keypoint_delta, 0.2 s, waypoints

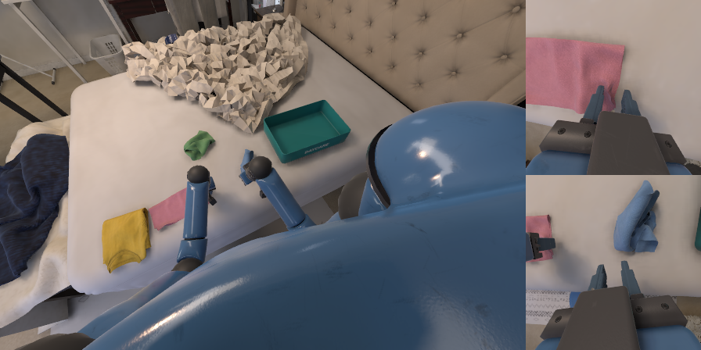R -63 688 360, -24 91 32, 80 0 60, 29. L -274 778 323, -18 98 10, 90 12 43, 34. Base. Camera 809, 0 88 48, 100 0 0

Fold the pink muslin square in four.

R500500500500500499500500500 L500502500500500500500500500 B500500500
